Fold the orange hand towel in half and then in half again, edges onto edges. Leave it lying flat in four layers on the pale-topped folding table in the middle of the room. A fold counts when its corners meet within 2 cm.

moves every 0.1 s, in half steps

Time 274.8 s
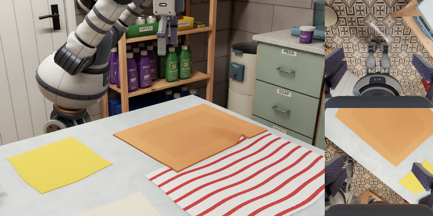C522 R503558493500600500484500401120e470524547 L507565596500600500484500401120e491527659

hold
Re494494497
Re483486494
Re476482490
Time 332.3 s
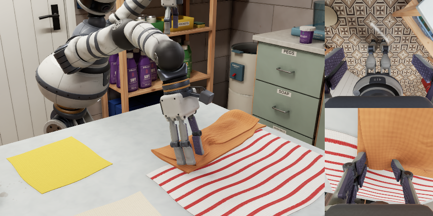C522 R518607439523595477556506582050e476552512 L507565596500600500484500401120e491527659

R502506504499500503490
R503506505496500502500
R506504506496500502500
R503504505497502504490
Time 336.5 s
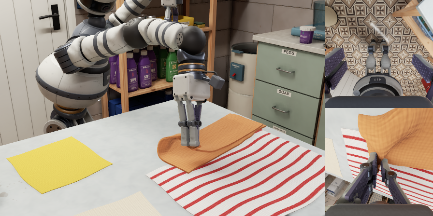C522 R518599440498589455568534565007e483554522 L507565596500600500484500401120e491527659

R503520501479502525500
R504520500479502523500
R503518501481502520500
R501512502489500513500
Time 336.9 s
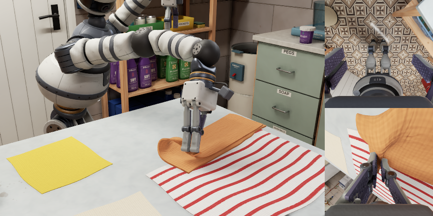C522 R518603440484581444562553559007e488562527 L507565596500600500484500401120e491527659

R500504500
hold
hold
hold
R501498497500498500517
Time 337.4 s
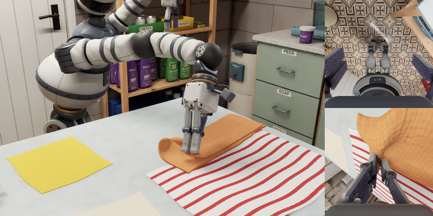C522 R519604440481579442560557557006e489563527 L507565596500600500484500401120e491527659

R501496497500498500540
R501490497502498499540
R500482500504498498540
R499474503505498493540
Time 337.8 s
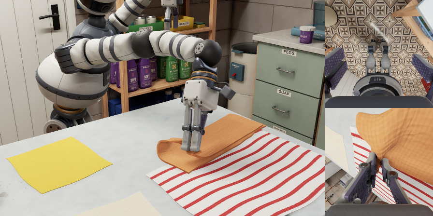C522 R519602440482580442559555559017e488561526 L507565596500600500484500401120e491527659

R500466504509498488540
R502456508515496482521
R500454509517496481500
R499470507510496490500
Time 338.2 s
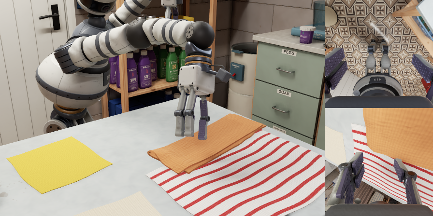C522 R519593441493586450563542565060e484553524 L507565596500600500484500401120e491527659

R499490503
hold
hold
R508500510503488505510
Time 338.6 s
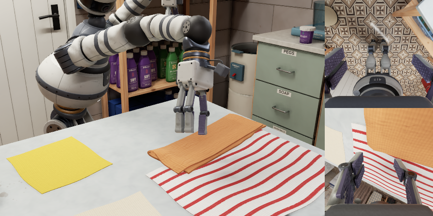C522 R519592441495587451563540566060e483552524 L507565596500600500484500401120e491527659

R515500519504472511500
R522502527505458518500
R525502534506448524500
R526500536506444524500
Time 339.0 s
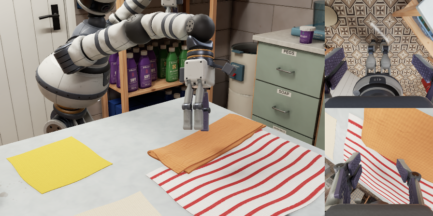C522 R523592447497589454536544582070e484551526 L507565596500600500484500401120e491527659

R529500536505442522500
R528502535505442522500e506498515
R529502536505442522500
R527502537505444522500
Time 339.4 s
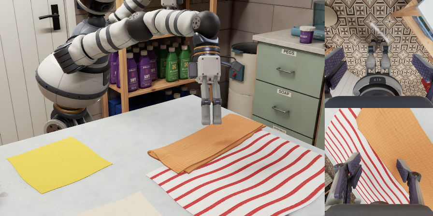C522 R529592453501590457496543590070e485549530 L507565596500600500484500401120e491526659

R527504537505442522500
R529502536503442519500
R528502535502442520500
R526500536501442518500
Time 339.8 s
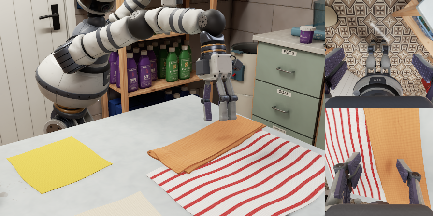C522 R536593462505592461447536577070e485548532 L507565596500600500484500401120e491526659

R526500536501440518500
R527500537500440516500
R529504536500442516500
R529504536500442516500
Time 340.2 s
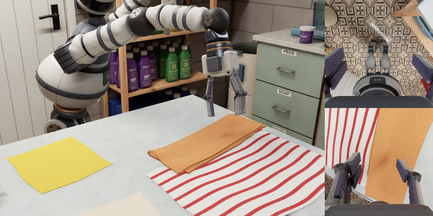C522 R542593470510593464415527545070e486547535 L507565596500600500484500401120e491526659

R528502535497440515500
R526500536496440514500
R527500537496440514500
R529502536496440514500
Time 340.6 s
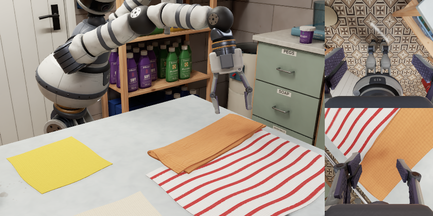C522 R548593478515593468401517502070e486546537 L507565596500600500484500401120e491526659

R528504535495440512500
R526504536494440510500
R527504537492440511500e504502516
R529518536492440511500
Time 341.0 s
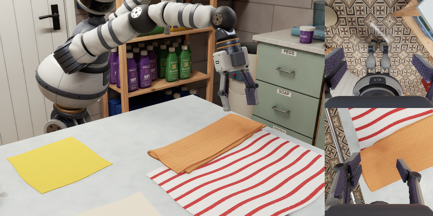C522 R553594485520594471407508464070e486546540 L507565596500600500484500401120e491526659

R527536533493442513500
R522542527495452512500
R515538519497468506500
R508522511499482503500
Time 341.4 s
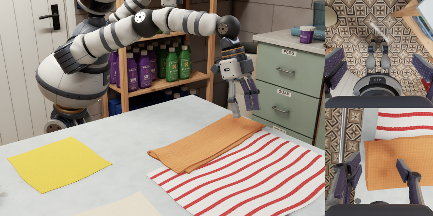C522 R559602492522594475429498429070e488549541 L507565596500600500484500401120e491527659

hold
hold
R500500500
R500502500
